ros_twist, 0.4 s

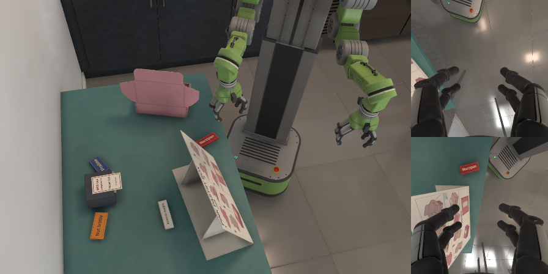R 535 -131 325, -4 9 -100, -69 72 9, 72, tips 19 -44 147, 18 44 147, -18 43 147, -18 -44 146. L 494 328 325, 1 0 -100, -25 97 -1, 75, tips 19 45 147, 18 -46 147, -18 -46 147, -18 46 147. Base. Camera 1471 64 1428, -57 -17 -80, -34 94 4

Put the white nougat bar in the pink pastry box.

right_twist: {linear: {x: 0.008, y: 0.003, z: -0.004}, angular: {x: 0.00, y: 0.01, z: 0.00}}
right_gripper: {position: 0.072}
right_thumb: {thumb_x: 0.000, thumb_y: 0.000, thumb_z: 0.000}
right_index: {index_x: 0.000, index_y: 0.000, index_z: 0.000}
right_middle: {middle_x: 0.000, middle_y: 0.000, middle_z: 0.000}
right_ring: {ring_x: 0.000, ring_y: 0.000, ring_z: 0.000}
left_twist: {linear: {x: 0.009, y: 0.003, z: -0.005}, angular: {x: 0.00, y: 0.01, z: 0.00}}
left_gripper: {position: 0.075}
left_thumb: {thumb_x: 0.000, thumb_y: 0.000, thumb_z: 0.000}
left_index: {index_x: 0.000, index_y: 0.000, index_z: 0.000}
left_middle: {middle_x: 0.000, middle_y: 0.000, middle_z: 0.000}
left_ring: {ring_x: 0.000, ring_y: 0.000, ring_z: 0.000}
cmd_vel: {linear: {x: 0.164, y: -0.019}, angular: {z: -0.056}}
